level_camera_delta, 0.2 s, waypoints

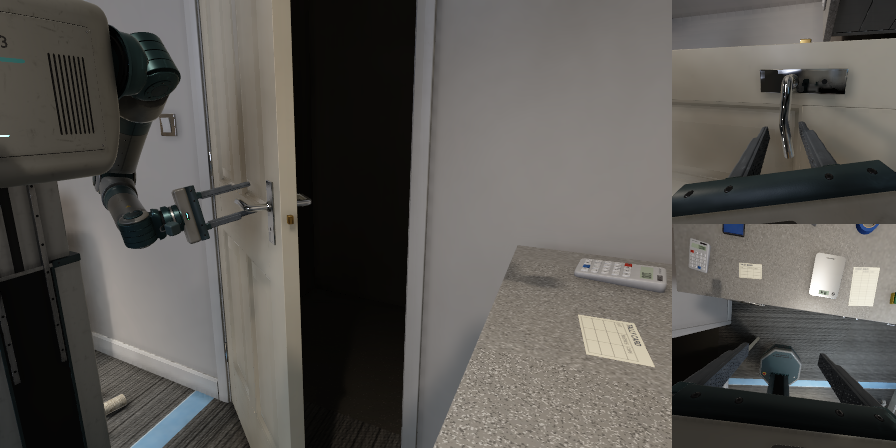R 50 -203 474, 0 100 0, -48 0 -88, 128. L -219 197 1028, 87 -18 46, 23 97 -6, 55. Camera 465, 0 25 97, 100 1 0

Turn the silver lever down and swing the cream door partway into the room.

R500500500500500500500 L499501500500500500500
